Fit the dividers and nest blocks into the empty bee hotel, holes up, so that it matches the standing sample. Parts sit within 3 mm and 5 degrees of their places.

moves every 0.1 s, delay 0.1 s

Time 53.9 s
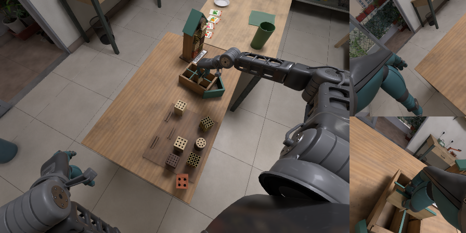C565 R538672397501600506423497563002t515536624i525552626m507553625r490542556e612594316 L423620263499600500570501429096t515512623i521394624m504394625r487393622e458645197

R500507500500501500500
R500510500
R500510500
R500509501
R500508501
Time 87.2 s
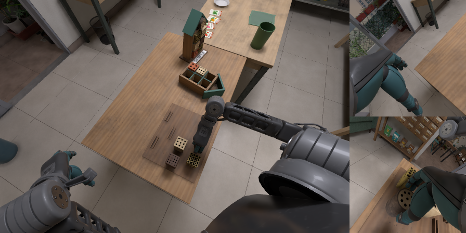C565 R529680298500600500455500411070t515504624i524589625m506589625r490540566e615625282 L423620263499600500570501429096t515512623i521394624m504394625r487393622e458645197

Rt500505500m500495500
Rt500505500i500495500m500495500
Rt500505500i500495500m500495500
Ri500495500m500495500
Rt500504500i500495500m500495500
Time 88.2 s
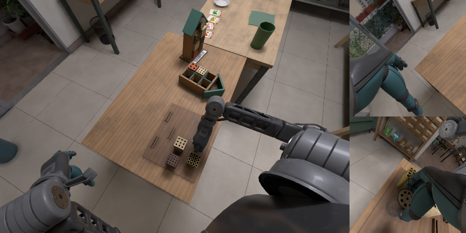C565 R529680298500600500455500411050t515513624i524578625m506578625r490540566e615625282 L423621263499600500570501429096t515512623i521394624m504394625r487393622e458645197

R500498500i499493499m500493498r500500497
R500488500t501515498i499491499m500492498r500500497
R501475500
R501461502500501500500r500500497e503495504
R503452507500502500500r500501497e503495505
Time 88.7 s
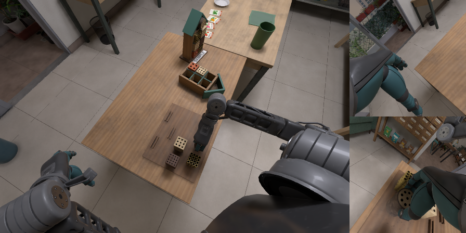C565 R529673298500600500455500411049t515514624i524577625m506577625r490540561e616623283 L423620263499600500570501429096t515512623i521394624m504394625r487393622e458645197

R507456521500507500500
R513466536500512500500
R517479547500515500500i500492499r500501498
R519488551500517499500
R519494553500518499500
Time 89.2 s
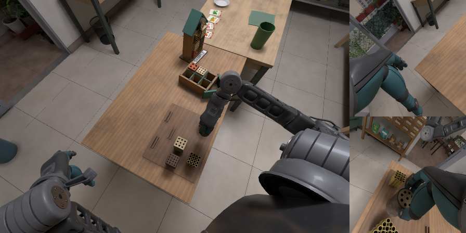C565 R535656314500600500440500420048t515514624i524577625m506577625r490542557e618621285 L423620263499600501570501429096t515512623i521394624m504394625r487393622e458645197

R519497553500518500500r500501499
R519499554500517500500
R519500554500517500500
R519500554501517500500
R519500553501518500500
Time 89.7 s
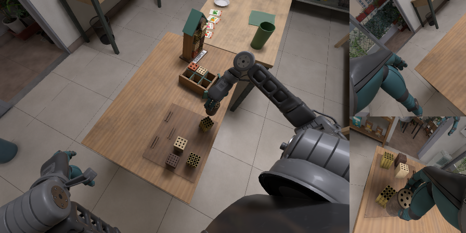C565 R545654341500600499418499443048t515514624i524577625m507577625r490543556e617620288 L423620263499600501570501429096t515512623i521394624m504394625r487393622e458645197

R519500553501518499500
R519500553500518499500
R519499554501517500500
R518499553501517500500
R518502552501515499500
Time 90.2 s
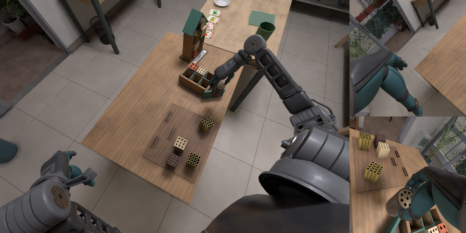C565 R556654368499600500404499471048t515514624i524577625m507577625r490543556e613618297 L423620263499600501570501429096t515512623i521394624m504394625r487393622e458645197

R517505548501513499500
R512511534501508500500
R507516518
R502513506500501500500
hold
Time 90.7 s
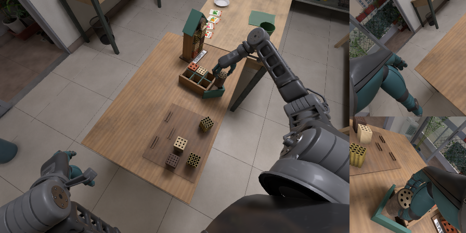C565 R562660385500600500401500487048t515514624i524577625m507577625r490543556e608614307 L423620263499600500570501429096t515512623i521394624m504394625r487393622e458645197

hold
hold
hold
hold
R500500500
hold
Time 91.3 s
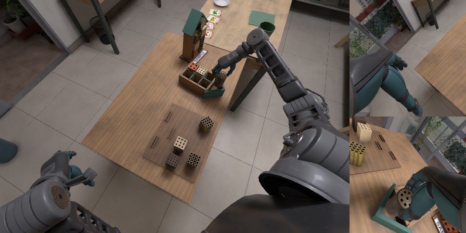C565 R562660385500600500401500487048t515514624i524577625m507577625r490543556e608614307 L423620263499600500570501429096t515512623i521394624m504394625r487393622e458645197

R500500499
hold
R500500500
hold
R500501501500500499500
R499503503500499499500
R499505504499499499500
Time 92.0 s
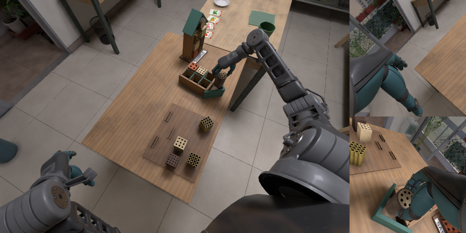C565 R562660385500600500401500487048t515514624i524577625m507577625r490543556e608615307 L423620263499600500570501429096t515512623i521394624m504394625r487393622e458645197

R499506503
R499506501
R500506500
R500505500
R500504500
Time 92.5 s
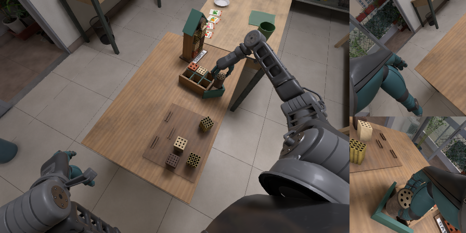C565 R562663386501600499401501486048t515514624i524577625m507577625r490543556e606615308 L423620263499600500570501429096t515512623i521394624m504394625r487393622e458645197

R500504500
R500504500
R500505500
R500505500
R500504500t502515498i498492499
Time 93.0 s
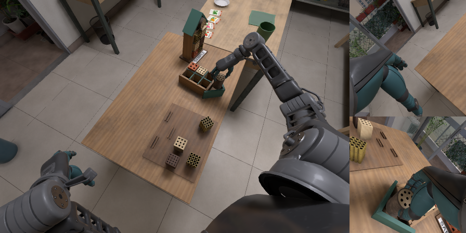C565 R562666386501600499401501486048t515514624i524577625m507577625r490543556e606615308 L423620263499600500570501429096t515512623i521394624m504394625r487393622e458645197

hold
hold
hold
hold
R500504500501499500500
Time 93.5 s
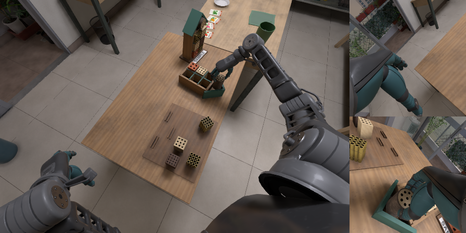C565 R562667386501600499401501486049t516514624i523578625m506577625r490543556e605616308 L423620263499600500570501429096t515512623i521394624m504394625r487393622e458645197

R501510500
R500516499501499499500
R500518499
R500519500
R500518501
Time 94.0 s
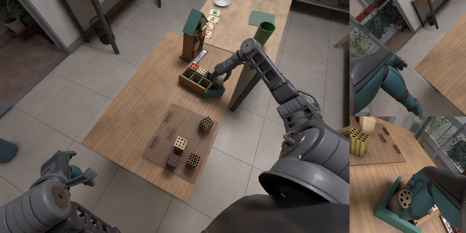C565 R562673386502600500401502485049t516514624i523578625m506577625r490543556e604617308 L423620263499600500570501429096t515512623i521394624m504394625r487393622e458645197

R500514501
R500510500t500515498i500492499m500493499
R500507500
R500504500
R501502500
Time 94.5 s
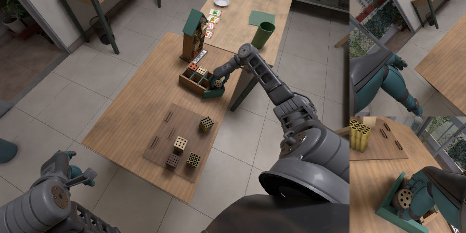C565 R562679386502600500401502485049t516514624i524577625m506577625r490543556e602619308 L423620263499600500570501429096t515512623i521394624m504394625r487393622e458645197

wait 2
Rt499508499i500496500m500496499
R500501500t500499500i500499500m500499500
R500500500t500498500i500502500m500502500
R501498500t500496500i500504500m500504500
R501488500t500490500i500510500m500512500r500499502
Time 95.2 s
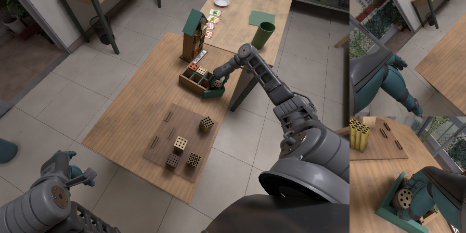C565 R562680386502600500401502485051t516513624i524579625m506578626r490543556e602619308 L423620263499600500570501429096t515512623i521394624m504394625r487393622e458645197

R499477497t499491500m500510500r500499505
R495472486500498501500t499495500r500499505
R490474471500496501500r500499506
R485484458499493500500r500499505
R482494451499491500500r500499504
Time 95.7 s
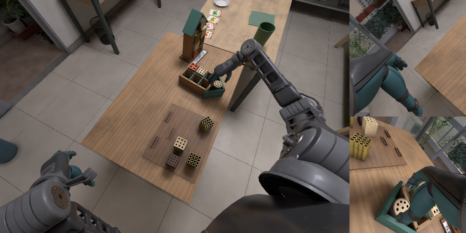C565 R560669381501600501402502482070t515504624i524588625m507589626r490541561e607618304 L423620263499600501570501429096t515512623i521394624m504394625r487393622e458645197

R481500449499491501500
R482500449500491501500r500500501e513506473
R482500449499491501500r500500501
R482500450499491501500
R481501449499491501500
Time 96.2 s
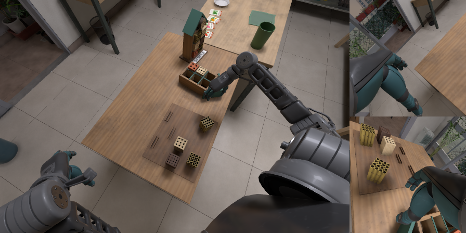C565 R550668355501600501406501467070t515504624i524589625m507589626r490540566e615621290 L423620263499600500570501429096t515512623i521394624m504394625r487393622e458645197

R481501449499491501500
R482503451499491501500
R484505456500492500500
R489512470
R494516484499498500500
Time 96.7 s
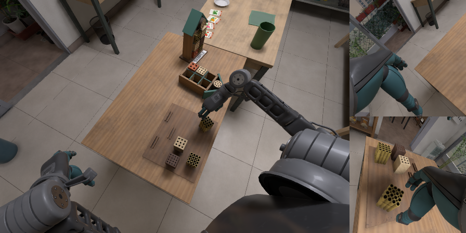C565 R541669331500600501412501453070t515504624i524589625m507589626r490540566e618624278 L423620263499600500570501429096t515512623i521394624m504394625r487393622e458645197

R498512495
hold
hold
hold
R501507498
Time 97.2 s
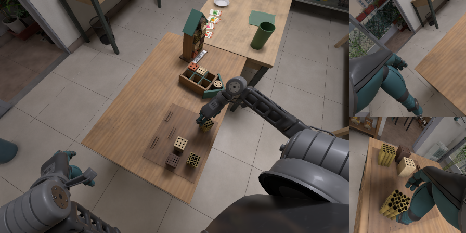C565 R539673326500600500413500451070t515504624i524589625m507589626r490540566e617624276 L423620263499600500570501429096t515512623i521394624m504394625r487393622e458645197

R501514495
R501519495500501500500
R501517498
R500510500
hold
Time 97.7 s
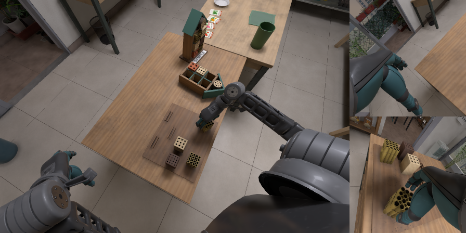C565 R539680325500600500412500452070t515504624i524589625m507589626r490540566e617625274 L423620263499600500570501429096t515512623i521394624m504394625r487393622e458645197

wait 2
Rt500506500i500495500m500495500
hold
Ri500495500m500495500
Rt500505500i500495500m500495500
Rt500505500i500495500m500495500
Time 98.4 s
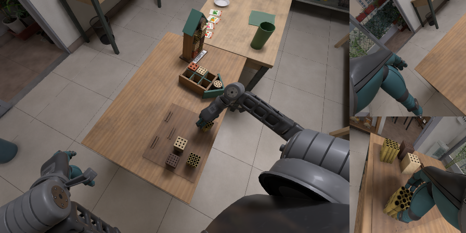C565 R539680325500600500412500452060t515509624i524584625m507584626r490540566e617626274 L423620263499600500570501429096t515512623i521394624m504394625r487393622e458645197

Ri500495500m500495500
Rt500504500i500495500m500495500
Rt500499500i499500500m500494500
Rt500503500i499499500m500499499
Rt500510499i499497500m500497499r500500498
Rt501516498i500493499m500496498r500500497
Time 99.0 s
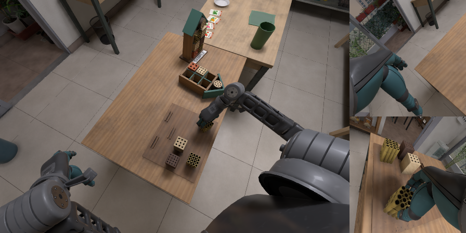C565 R539680325500600500412500452052t515512624i523579625m506578625r490540566e617626274 L423620263499600500570501429096t515512623i521394624m504394625r487393622e458645197

Rm500494498
R500494500t501515498i500491499m500492498r500500497
R500483500r500500497
R500469504500501500500
R498457509500504500500i499492499m499492499r500500497
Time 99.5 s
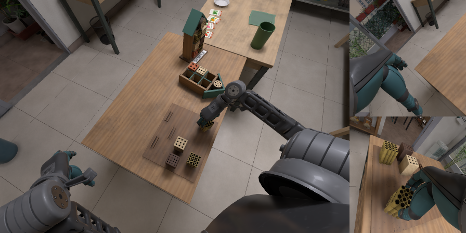C565 R539676325500600500412500452049t515514624i524578625m507578625r490540561e617625274 L423620263499600500570501429096t515512623i521394624m504394625r487393622e458645197

R495455519500510500500
R491463530500515500500
R489474540500518500500r500501497
R488481545500519501500
R488487546500520501500
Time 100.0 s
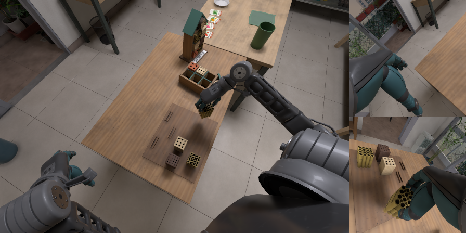C565 R536658339500600500404500473049t515514624i524578625m506578625r490541558e616624282 L423620263499600500570501429096t515512623i521394624m504394625r487393622e458645197

R487492547500520500500r500501499
R487495548500519500500
R487496549500519500500
R488498548501519500500
R487499548501520500500
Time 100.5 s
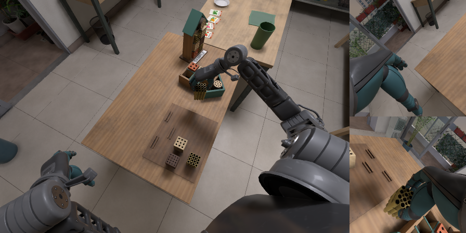C565 R530654364500600499400500508049t515514624i524578625m506578625r490542556e608623296 L423620263499600500570501429096t515512623i521394624m504394625r487393622e458645197

R487500548501520500500
R487500548501520500500
R487500548501519500500
R487500548500519500500
R487500549501518501500
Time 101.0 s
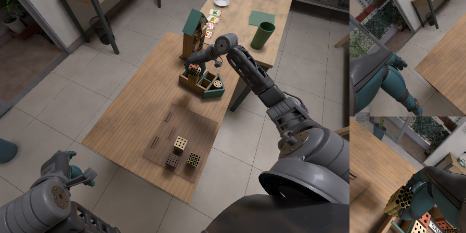C565 R523654389500600500409501542049t515514624i524578625m506578625r490542556e598622308 L423620263499600500570501429096t515512623i521394624m504394625r487393622e458645197

R487503549501517500500
R489508540501513500500
R492515525501507500500
R496516511
R499510503
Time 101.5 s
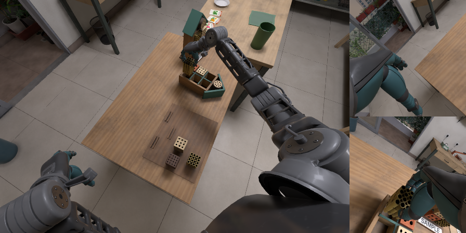C565 R519658408500600500420500561049t515514624i524578625m506578625r490542556e584620318 L423620263499600500570501429096t515512623i521394624m504394625r487393622e458645197

hold
hold
hold
R501504501
R502508503
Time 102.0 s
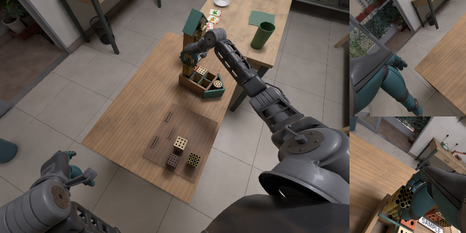C565 R518660408500600500420500560049t515514624i524578625m506578625r490542556e583620318 L423620263499600500570501429096t515512623i521394624m504394625r487393622e458645197

R501510503
R500508501
R500506500
R500505500
R500504500
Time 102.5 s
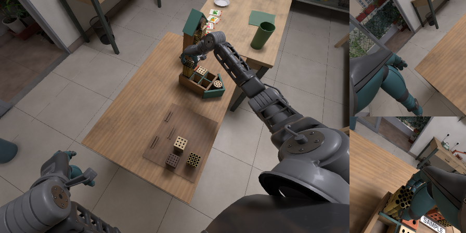C565 R519664409500600500420500560049t515514624i524578625m506578625r490542556e582621318 L423620263499600500570501429096t515512623i521394624m504394625r487393622e458645197

R500504500
R500504500
R500505500
R500505500
R500505500
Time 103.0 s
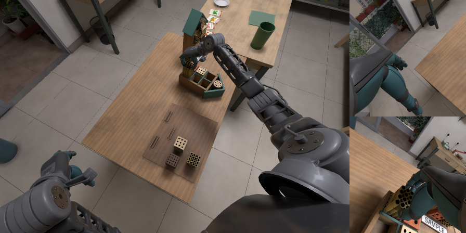C565 R519666409500600500420500560049t515514624i524578625m506578625r490542556e581622317 L423620263499600500570501429096t515512623i521394624m504394625r487393622e458645197

R500503500
hold
hold
R500505501499501500500
R501510501
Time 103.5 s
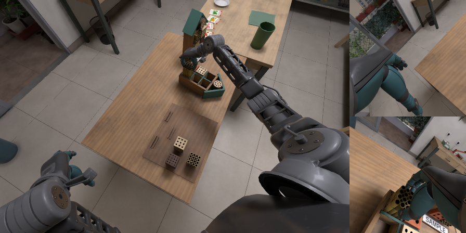C565 R519667409500600500420500560049t515514624i524578625m506578625r490542556e581622317 L423620263499600500570501429096t515512623i521394624m504394625r487393622e458645197

R500516500
R500519500
R500520500
R500517501
R500514500
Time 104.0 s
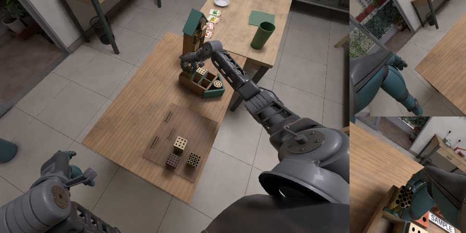C565 R519676409500600499421501561049t515514624i524578625m506578625r490542556e579623317 L423620263499600500570501429096t515512623i521394624m504394625r487393622e458645197

R500511500
R500507500
R500504500
R500502500
hold
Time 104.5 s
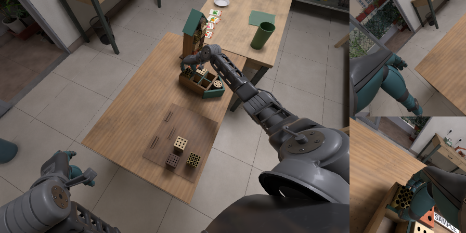C565 R519680409500600499421501561049t515514624i524578625m506578625r490542556e577624316 L423620263499600500570501429096t515512623i521394624m504394625r487393622e458645197

hold
R500501500t500508499i499496499m500496499
Rt500501500i500501500m500500501
R500500500t500498500i500502500m500502500
R501497500t500496500i500504500m500504500
R501487500t500491500i500511500m500511499r500499502
R500476497500499500500t500491500i500509500r500499505
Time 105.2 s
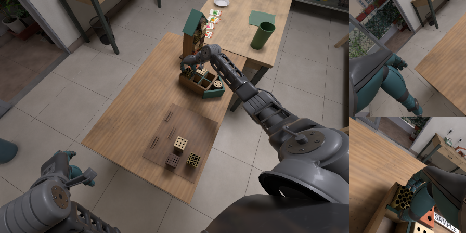C565 R519680409500600499421501561054t515511624i524580625m506580626r490542556e577624316 L423621263499600500570501429096t515512623i521394624m504394625r487393622e458645197

R497470484500496500500t500495500m500506500r500498506
R494471468500492500500t500499500r500499506
R493481458500486500500t500501500r500499505
R492492456499482500500e518506486
R492499457499480500500r500500502
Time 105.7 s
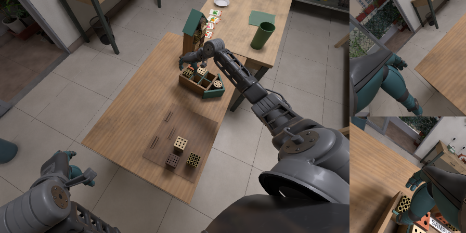C565 R517667399501600500415501552070t515504624i524589625m506589626r490540564e586624313 L423620263499600500570501429096t515512623i521394624m504394625r487393622e458645197

R492500457500480500500
R493500458500480500500
R493500458499480500500
R492501459499480500500
R492501459500480500500
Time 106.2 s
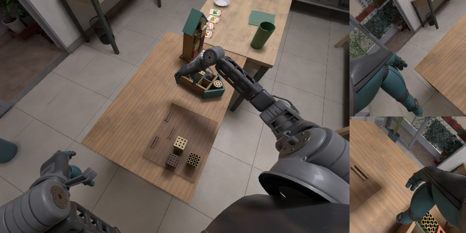C565 R513666377501600500402501519069t515505624i524589625m506589626r490540566e594626307 L423620263499600500570501429096t515512623i521394624m504394625r487393622e457645197

R492501458500480500500
R493500458499481500500
R493500458499481500500
R493500459499480500500
R492501459500480500500
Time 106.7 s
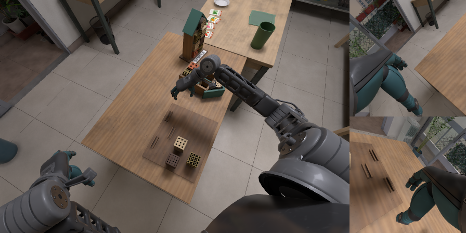C565 R509667355501600500401501484069t515505624i524589625m506589626r490540566e598626304 L423620263499600500570501429096t515512623i521394624m504394625r487393622e458645197

R493501459500480500500
R493500458499481500500
R493500459499481500500
R492500459500480500500
R492500459500480500500
